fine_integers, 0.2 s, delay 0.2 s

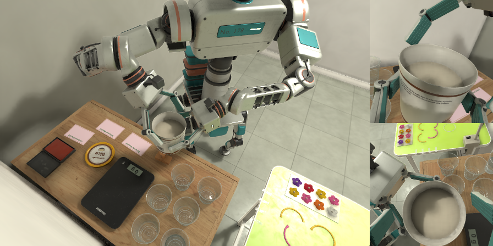R 544 -385 230, 35 45 -82, 79 -62 0, 143. L 543 -402 180, 17 -95 -27, -99 -17 0, 101. Camera 942 -460 752, -60 18 -78, 24 97 4
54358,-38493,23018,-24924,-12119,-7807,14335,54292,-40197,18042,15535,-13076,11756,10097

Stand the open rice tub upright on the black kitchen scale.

54355,-38498,23018,-24929,-12113,-7814,10706,54263,-40196,18051,15531,-13085,11767,9730
